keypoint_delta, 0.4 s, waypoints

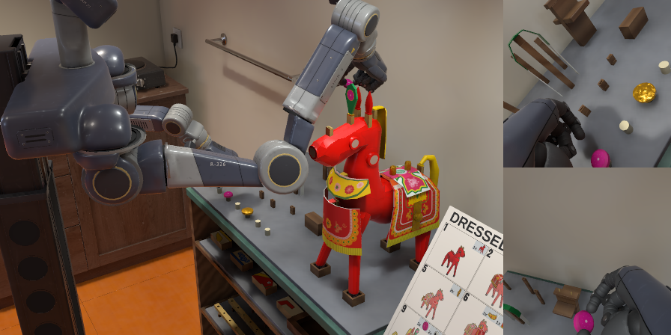R 194 417 1247, -38 82 43, 87 16 47, 11, tips 17 28 107, 18 64 109, 6 45 64, -10 42 58, -22 42 52. L -95 778 1481, 4 100 0, -100 4 -8, 21, tips 17 -22 107, 17 -72 107, 6 -43 74, -10 -40 66, -21 -39 59. Base. Camera 832, -2 44 90, 100 4 0

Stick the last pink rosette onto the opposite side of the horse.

R569506405490454554472454541t500504498i501495498m500500500r500500499l501499500 L500500500505500500496500500t500500500i499500500m500500501r500500501l500500501 B500500500
